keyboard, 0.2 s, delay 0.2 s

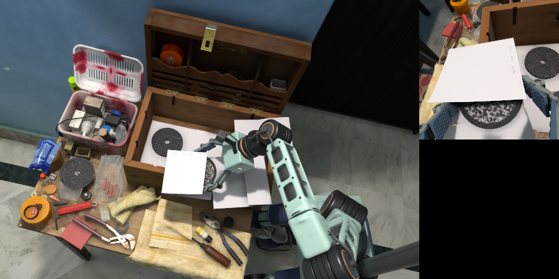R 90 1067 428, -61 79 -6, -7 1 100, 109. Camera 1240, 10 89 44, 99 -11 0

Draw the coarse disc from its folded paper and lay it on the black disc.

> d3 r1 w1 x10
